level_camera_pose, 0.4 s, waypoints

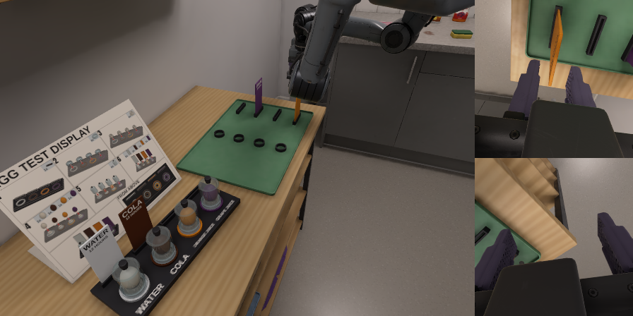R 254 528 1273, 0 100 0, 81 0 58, 94. L 218 501 1078, 0 100 0, -91 0 41, 32. Base. Camera 680, -3 63 78, 100 4 0
R563632568500600500581500558094 L555625519500600500409500541032 B500500500

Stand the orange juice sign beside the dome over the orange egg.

L554641519
